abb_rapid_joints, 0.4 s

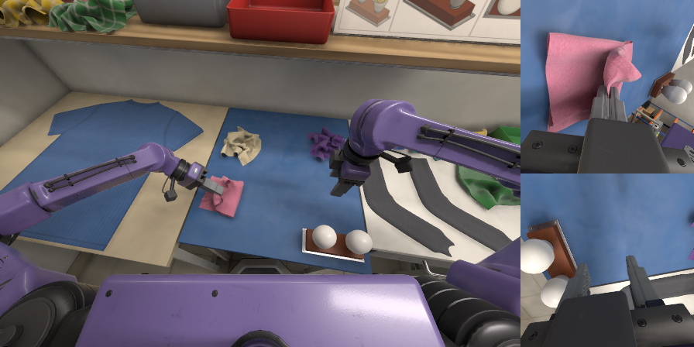R joints 116 68 79 135 -37 -114 25, 355 -210 148, 0 0 -100, 98 -19 0, 50. L joints 83 73 81 120 -36 -63 34, 387 141 38, -14 -72 -68, -13 -66 74, 3. Torso joints 622. Base. Head 0 57. Camera 120 0 565, 54 0 -84, 0 -100 0
T_ROB_R: MoveAbsJ [115.9,67.8,79.3,134.7,-36.6,-113.6,24.8], vmax, fine, tool0;
T_ROB_R: g_MoveTo 50.0;
T_ROB_L: MoveAbsJ [82.9,73.2,80.5,120.3,-36.5,-63.5,33.8], vmax, fine, tool0;
T_ROB_L: g_MoveTo 2.7;
Set_torso [622.5];
Set_base [0.0,0.0,0.0];
Set_head [0.0,57.4];

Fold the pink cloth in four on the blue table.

T_ROB_L: MoveAbsJ [79.6,74.0,80.5,117.1,-30.3,-63.1,25.1], vmax, fine, tool0;
T_ROB_L: g_MoveTo 3.8;
Set_head [0.1,57.4];
